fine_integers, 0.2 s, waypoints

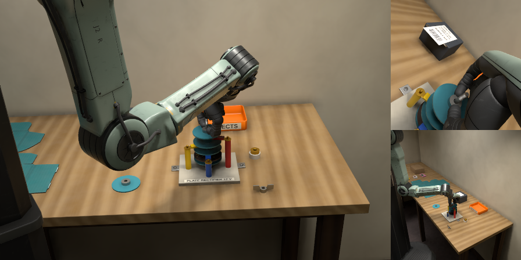R 442 215 963, 1 6 -100, 16 99 6, 7, tips 22 37 129, 24 72 131, 8 53 78, -14 50 71. Base. Camera -135 -673 1528, 46 76 -47, 84 -54 -5
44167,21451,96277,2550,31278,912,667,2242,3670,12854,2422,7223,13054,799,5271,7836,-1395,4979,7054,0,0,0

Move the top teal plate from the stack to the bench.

44171,21455,99269,2559,31277,921,0,2418,5125,12182,2709,5736,12288,799,5371,7636,-1395,5079,6754,-6,0,-1
